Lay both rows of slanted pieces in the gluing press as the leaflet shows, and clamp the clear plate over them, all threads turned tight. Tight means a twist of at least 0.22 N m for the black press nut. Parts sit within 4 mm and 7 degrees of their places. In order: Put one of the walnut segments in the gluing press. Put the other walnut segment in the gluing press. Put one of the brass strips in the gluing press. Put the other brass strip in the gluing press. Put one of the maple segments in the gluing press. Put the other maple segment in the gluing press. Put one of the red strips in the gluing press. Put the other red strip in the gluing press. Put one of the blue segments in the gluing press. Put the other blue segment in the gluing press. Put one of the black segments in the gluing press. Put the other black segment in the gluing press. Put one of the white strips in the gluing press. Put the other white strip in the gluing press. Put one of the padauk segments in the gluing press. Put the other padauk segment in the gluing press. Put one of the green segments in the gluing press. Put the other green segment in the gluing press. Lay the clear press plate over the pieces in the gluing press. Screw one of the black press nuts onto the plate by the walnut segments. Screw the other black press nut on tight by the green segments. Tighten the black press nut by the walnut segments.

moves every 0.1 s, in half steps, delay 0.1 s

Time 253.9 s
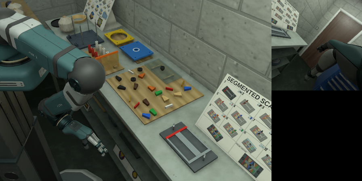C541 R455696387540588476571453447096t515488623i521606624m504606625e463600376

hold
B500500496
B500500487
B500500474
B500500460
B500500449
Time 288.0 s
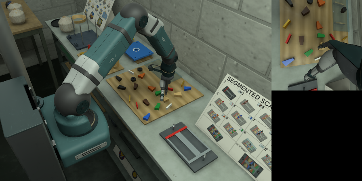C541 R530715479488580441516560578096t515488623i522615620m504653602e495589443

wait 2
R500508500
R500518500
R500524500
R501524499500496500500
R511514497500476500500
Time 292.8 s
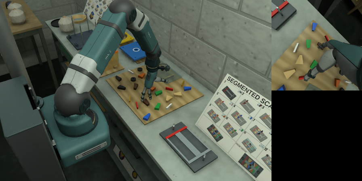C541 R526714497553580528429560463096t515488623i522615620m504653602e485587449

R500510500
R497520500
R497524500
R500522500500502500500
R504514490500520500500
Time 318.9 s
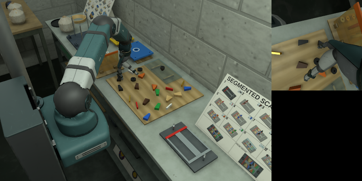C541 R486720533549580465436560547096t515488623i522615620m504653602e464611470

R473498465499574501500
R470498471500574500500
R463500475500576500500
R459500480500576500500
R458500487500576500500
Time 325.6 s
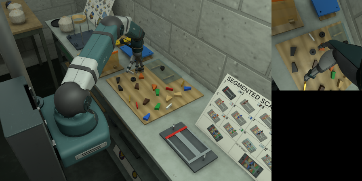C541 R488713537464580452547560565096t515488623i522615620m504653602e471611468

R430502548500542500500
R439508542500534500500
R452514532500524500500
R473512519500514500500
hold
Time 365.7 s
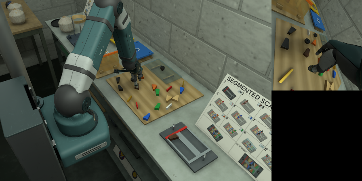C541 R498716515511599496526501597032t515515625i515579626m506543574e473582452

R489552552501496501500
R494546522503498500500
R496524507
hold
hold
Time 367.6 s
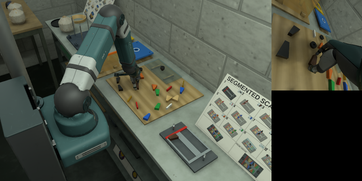C541 R496729525511599497523500597031t515515625i515579626m506543574e473597462

Ri500494500
Rt500504500i500495500
Rt500501500i500497500
Rt500505499i501494499m500500499
Rt500508498i501492498m500500497
hold
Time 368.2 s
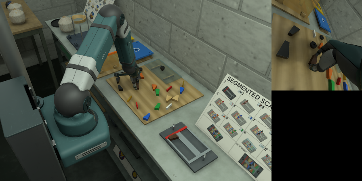C541 R496729525511599497523500597024t515519624i515573626m506543573e473597462

Rt500509499i500492499m500500497
Rm500500497
Rm500500497
Rt501508499m500500497
hold
Ri501491498m500500497
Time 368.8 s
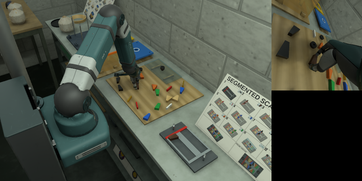C541 R496729525511599497523500597023t515520624i515573626m506544568e473597462

R501484499
R501456499m500500497
R506434481499502501500
R517426448497508500500
R531440418497512500500m500501499
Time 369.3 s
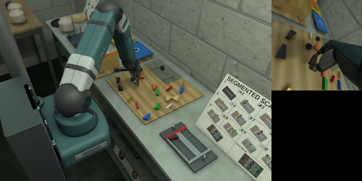C541 R497719522511599497524500597023t515520624i515572625m506544564e473590458

R544468394496516502500
R551490382495522503500
R558498381495524503500
R565500379496526502500
R570500380496528502500
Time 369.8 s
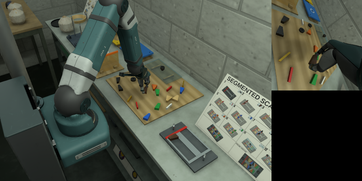C541 R509713493508599492541504591023t515520624i515572625m506545563e478577444

R576502382493528502500
R580502384493530502500
R584502388495532503500
R589500389495534503500
R593500390495534503500
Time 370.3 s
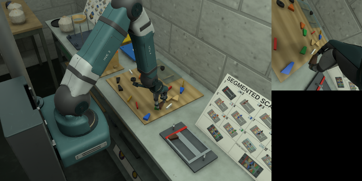C541 R528713464503599487565508576023t515520624i515572625m506545563e490574431

R597502394496532502500
R595512403496530502500
R588526410499528501500
R568544432499520501500
R537558461
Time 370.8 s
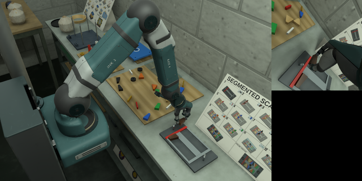C541 R551716440496599485583512555023t515520624i515572625m506545563e502577417

R515552484499502499500
R504526493
hold
hold
Rt499508499
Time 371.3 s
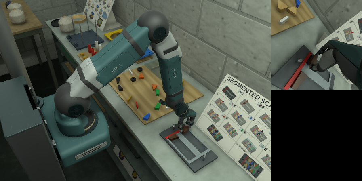C541 R554725436496599484584512553023t515520624i515572625m506545563e510585416

hold
hold
hold
R500508500499500501500
R500514503
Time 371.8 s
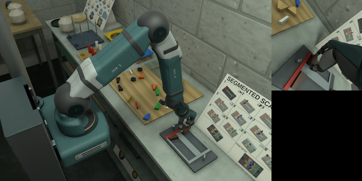C541 R554725436496599484584512553024t514520625i515572625m506545563e510585416

R502510504499500501500
R500504503500500500500
R500502500503500494500
R496502499505500488500
R496504499505500486500
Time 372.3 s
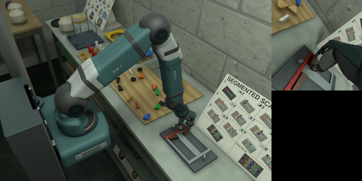C541 R554727437498599485584510553024t514519625i515572625m506545563e511587417

R494504500505500486500t501509498
R494502500505500491500
hold
R497500500500500500500
hold
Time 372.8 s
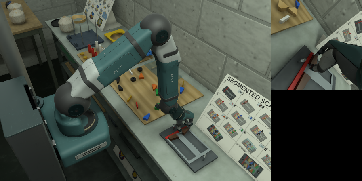C541 R553727437506599488584501553024t514520624i515572625m506545563e511588417

R500500500
hold
Rt501506499i501494499
Rt500502500i500498500
Rt500499500i500501500
Rt500497500i500503500
Rt500495500i500505500
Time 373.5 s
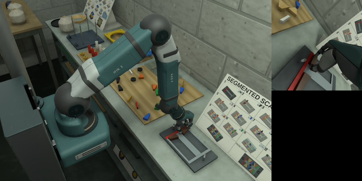C541 R553727437506599488584502554025t514519624i515573625m506545563e511588418

Rt500495500i500506500m500499505
Rt500497500m500500506
Rm500500506
Rt501500500m500500506
Ri501500500m500499505
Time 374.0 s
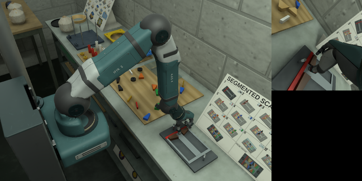C541 R553727437506599488584502554033t514514624i515580625m506544569e511588418

R500496500
R499472501m500500502
R492446503500498500500
R461440516500494500500
R428450532501488501500
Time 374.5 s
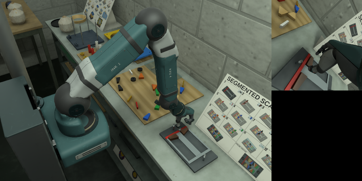C541 R552720438506599488584501555032t515514624i515579625m506543574e508583416

R407470551503484503500
R394488561503480503500
R393498568506476503500
R394500574504474504500
R397500582504472504500
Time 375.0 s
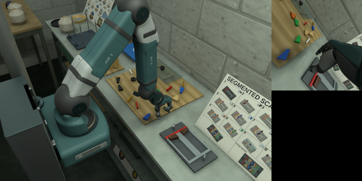C541 R526714452506600492573501569032t515514624i516579625m506544574e495574424

R400502588504472504500
R400502593506472505500
R405502597505472507500
R411500603503472505500
R415504604503474505500
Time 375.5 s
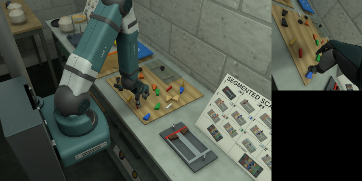C541 R501714475504600497552501585032t515514624i516579625m506544574e482574439

R425516599504476504500
R437532589503480503500
R458546562503488503500
R476552532
R488534513
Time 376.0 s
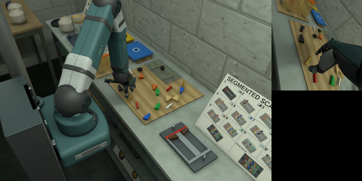C541 R486722496502600499537500593032t515514624i516579625m506544574e472581452

hold
R497502500500500500500
hold
hold
hold
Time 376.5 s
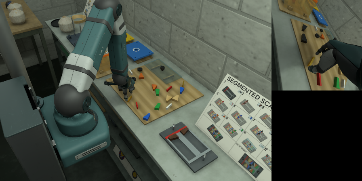C541 R485725497501600499537500593032t515514624i516579625m506544574e472585455

R500498500
hold
hold
hold
R503510503
R506518503
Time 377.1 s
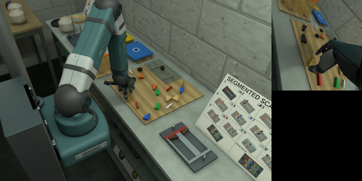C541 R485725497501600499537500593032t515514624i516579625m506544574e472585455

R504514501
R503506500
R500508500
R500514500
R500512500
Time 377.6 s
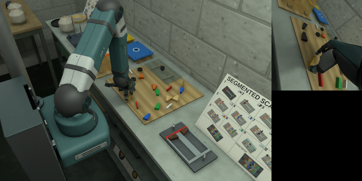C541 R486728497501600499537500593032t515514624i516579625m506544574e473588457

hold
hold
hold
Rt500505500i500495500
hold
Rt500505500
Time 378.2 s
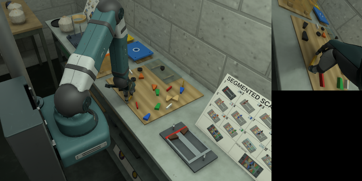C541 R486730497501600499537500593031t515515624i516579625m506544574e473590457

Rt500504500i500495500
Rt500504500
Rt500501500i500498500
Rt500505499i500495499m500500498
Rt500507499i500493499m500500497
Rt500509499i500492499m500500497
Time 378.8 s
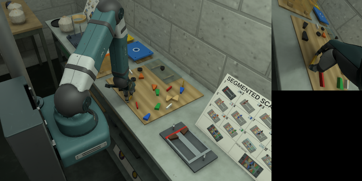C541 R486729497501600499537500593025t515519624i515574626m506544574e473590457

Ri501492499m500500497
Rm500500497
Rm500500497
Rm500500497
hold
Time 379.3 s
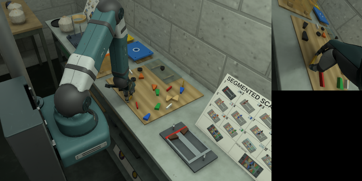C541 R486729497501600499537500593024t515520624i515573626m506544568e473590457

R500484500m500500497
R501454499
R509432481500504500500m500500497
R520426448497510500500
R534440417496516502500
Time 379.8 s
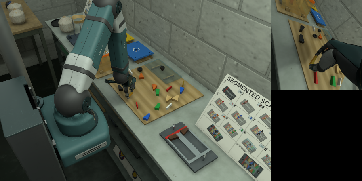C541 R487719494501600499539500592024t515520624i515573626m506544564e472582452

R546468394496524502500m500501499
R559492383496528502500
R568500381493532502500
R574500384493536502500
R580500386495538503500
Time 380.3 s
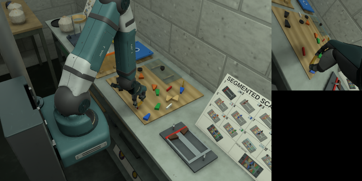C541 R501713466499600495560505580024t515520624i515573626m506545563e480572437

R587502387495540503500
R593502390495540503500
R599500395495540503500
R603500396495540503500
R601510405496536502500
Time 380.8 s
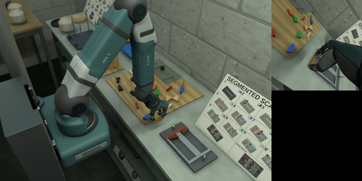C541 R524713439493599493585510552024t515520624i515573626m506545563e493570420

R596528417496530502500
R574546438497520500500
R540560464497510500500
R516552482
R504526493500502500500
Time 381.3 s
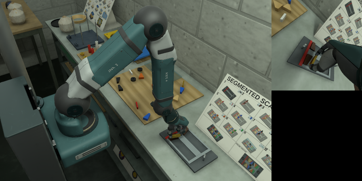C541 R541723424489599493593513535024t515520624i515573626m506545563e507579410

R501506496
hold
hold
R500500500
hold
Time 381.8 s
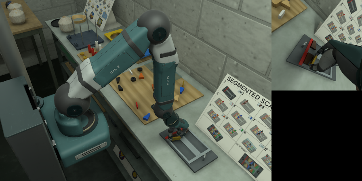C541 R541725423489599493593513534024t515520624i515573626m506545563e510582410

hold
R499506501498496496500
R499512501497492495500
R500508503498494496500
R501502501500498497500
R500502500501500493500
